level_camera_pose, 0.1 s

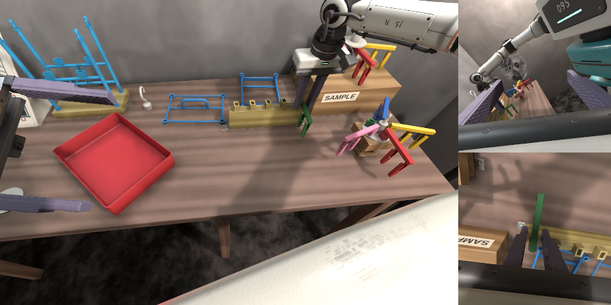R 225 424 505, 0 100 6, -99 0 -10, 28. L -173 208 163, 100 7 -6, -9 40 -91, 128. Base. Head -20 53. Camera 532, 0 80 60, 100 0 0
R556606376500600506401500490028 L457552291600507494491540409128 B500500500 E500500

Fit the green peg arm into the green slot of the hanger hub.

R556606376500600506401500490000
